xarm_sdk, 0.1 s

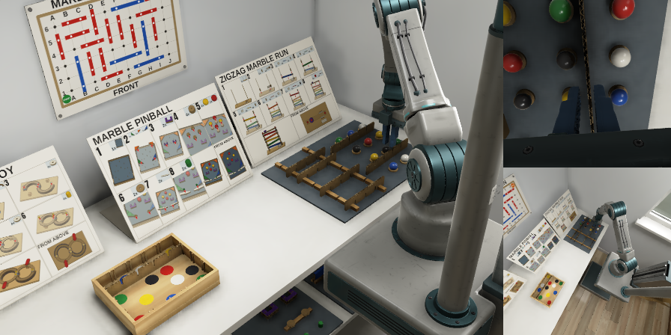R 442 -382 833, 0 1 -100, -100 -4 0, 14. Base. Camera -375 842 1741, 63 -53 -57, -67 -74 -6
arm.set_servo_cartesian([442.0, -381.7, 833.5, -179.7, 0.6, -87.9])
arm.set_gripper_position(110)
base.move(0.0, 0.0, 0.0)

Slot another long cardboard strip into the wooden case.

arm.set_servo_cartesian([441.0, -381.6, 809.4, -179.7, 0.6, -87.9])
